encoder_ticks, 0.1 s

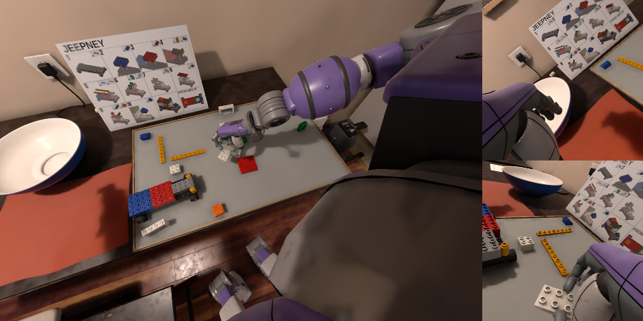R joints 91 78 -102 125 41 -24 56, 391 -195 68, -9 30 -95, 94 35 2, 16, tips 17 25 107, 17 67 108, 6 44 65, -10 42 57. L joints 104 76 -78 106 87 -53 -1, 515 309 221, 0 0 -100, -87 50 0, 96, tips 15 12 123, 21 -106 124, 4 -106 125, -13 -107 122. Torso joints 421. Base. Head -41 61. Camera 140 -43 534, 37 -32 -87, -66 -75 0
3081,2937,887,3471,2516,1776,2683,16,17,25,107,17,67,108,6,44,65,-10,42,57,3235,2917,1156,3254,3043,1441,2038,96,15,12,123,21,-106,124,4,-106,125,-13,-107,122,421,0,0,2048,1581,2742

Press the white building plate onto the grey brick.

2969,2876,996,3543,2291,1612,2961,1,17,28,105,18,61,106,6,44,65,-10,42,58,3235,2917,1157,3254,3044,1441,2037,96,15,12,123,21,-106,124,4,-106,125,-13,-107,122,421,0,0,2048,1581,2742
